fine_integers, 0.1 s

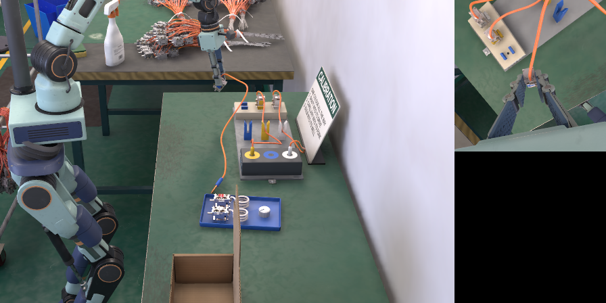R 583 162 971, 17 -7 -98, -53 -85 -3, 22. Base. Camera 90 -1841 1887, 22 83 -51, 97 -24 2
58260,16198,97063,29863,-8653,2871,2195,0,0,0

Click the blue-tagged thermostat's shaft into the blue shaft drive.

60233,16668,96955,29655,-7159,5065,0,10,4,1
